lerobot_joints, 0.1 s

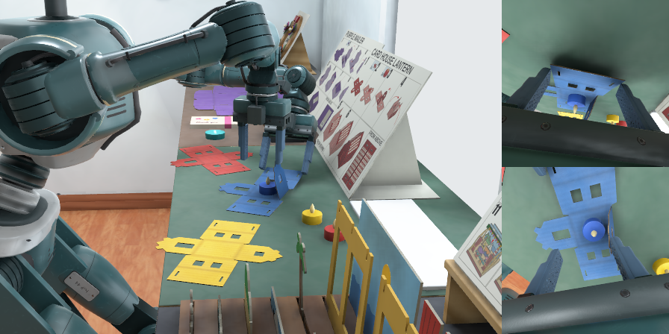R joints 108 -1 -107 86 -70 75 17, 403 82 83, -1 0 -100, 91 -41 -1, 66. L joints 71 48 -75 88 110 -83 -79, 462 176 29, -23 -50 -84, 91 -42 0, 89. Torso joints 297. Base. Camera 295 -1165 462, 7 95 -31, 100 -7 0
{"right_j1.pos": 107.8, "right_j2.pos": -0.9, "right_j3.pos": -106.5, "right_j4.pos": 86.5, "right_j5.pos": -70.1, "right_j6.pos": 75.0, "right_j7.pos": 16.5, "right_grip.pos": 60, "left_j1.pos": 70.9, "left_j2.pos": 48.3, "left_j3.pos": -74.6, "left_j4.pos": 87.9, "left_j5.pos": 109.8, "left_j6.pos": -83.2, "left_j7.pos": -78.6, "left_grip.pos": 81, "t1.pos": 297.3, "forward.pos": 0.0, "left.pos": 0.0, "turn_left.pos": 0.0}

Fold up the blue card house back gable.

{"right_j1.pos": 110.1, "right_j2.pos": -4.2, "right_j3.pos": -106.7, "right_j4.pos": 90.9, "right_j5.pos": -71.9, "right_j6.pos": 73.8, "right_j7.pos": 24.0, "right_grip.pos": 60, "left_j1.pos": 70.9, "left_j2.pos": 48.3, "left_j3.pos": -74.6, "left_j4.pos": 87.9, "left_j5.pos": 109.8, "left_j6.pos": -83.1, "left_j7.pos": -78.5, "left_grip.pos": 79, "t1.pos": 297.3, "forward.pos": 0.0, "left.pos": -0.1, "turn_left.pos": 0.0}
